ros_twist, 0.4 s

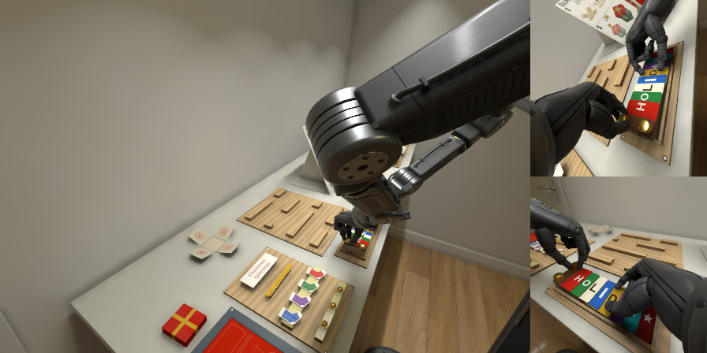R 320 -119 835, -9 64 -76, 99 16 2, 15, tips 14 20 105, 13 58 105, 5 36 62, -8 34 55, -17 33 50. L 338 -7 849, 3 -2 -100, -75 66 -4, 8, tips 13 -27 104, 20 -47 106, 5 -48 106, -8 -34 54, -18 -33 48. Base. Camera 236 597 1296, 49 -76 -42, -84 -55 2

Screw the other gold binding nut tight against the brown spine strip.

right_twist: {linear: {x: 0.000, y: 0.000, z: 0.000}, angular: {x: 0.00, y: 0.00, z: 0.00}}
right_gripper: {position: 0.019}
right_thumb: {thumb_x: 0.003, thumb_y: 0.002, thumb_z: 0.000}
right_index: {index_x: 0.000, index_y: 0.000, index_z: 0.000}
right_middle: {middle_x: 0.000, middle_y: 0.000, middle_z: 0.000}
right_ring: {ring_x: 0.000, ring_y: 0.000, ring_z: 0.000}
right_little: {little_x: 0.000, little_y: 0.000, little_z: 0.000}
left_twist: {linear: {x: 0.002, y: -0.002, z: 0.000}, angular: {x: 0.00, y: 0.00, z: -0.89}}
left_gripper: {position: 0.000}
left_thumb: {thumb_x: 0.000, thumb_y: 0.000, thumb_z: 0.000}
left_index: {index_x: 0.000, index_y: 0.000, index_z: 0.000}
left_middle: {middle_x: 0.000, middle_y: 0.000, middle_z: 0.000}
left_ring: {ring_x: 0.000, ring_y: 0.000, ring_z: -0.004}
left_little: {little_x: 0.000, little_y: -0.001, little_z: -0.007}
cmd_vel: {linear: {x: 0.000, y: 0.000}, angular: {z: 0.000}}
